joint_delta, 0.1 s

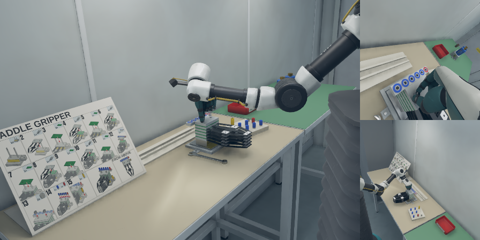R joints 38 0 62 -38 -100 86, 546 -339 979, 0 0 -100, -5 -100 0, 0, tips 18 38 124, 16 59 125, 6 45 63, -10 43 56, -22 41 51. Torso joints 463. Base. Camera 383 853 1394, 20 -92 -33, -98 -19 -7

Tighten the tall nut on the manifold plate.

R492502513503514472500t501516493i503482492m500500500r500500500l500500501 B500500500
